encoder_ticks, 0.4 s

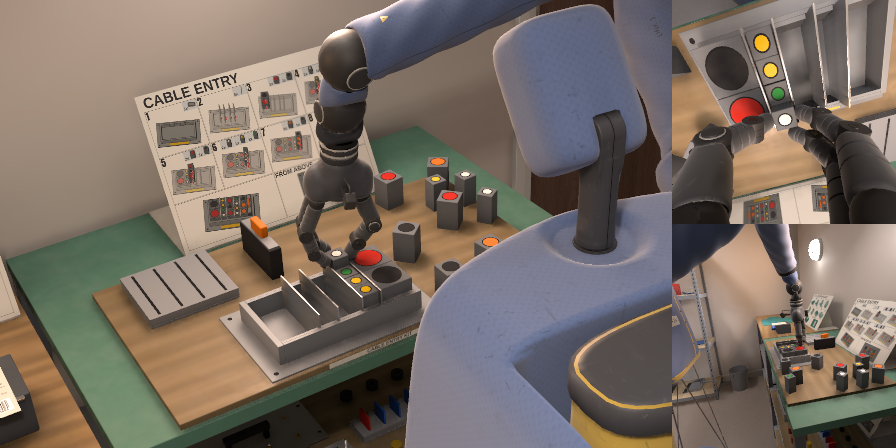R joints 120 22 -115 111 -64 16 104, 713 -7 980, 8 6 -100, 26 96 8, 21, tips 0 -24 177, 15 23 179, -15 17 177. Torso joints 618. Camera -682 598 1972, 78 -34 -53, -44 -90 -7
3409,2296,735,3312,1320,2232,3230,21,0,-24,177,15,23,179,-15,17,177,618

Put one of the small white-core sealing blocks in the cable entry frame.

3409,2296,735,3313,1321,2230,3230,34,0,-31,176,15,29,178,-15,25,177,618
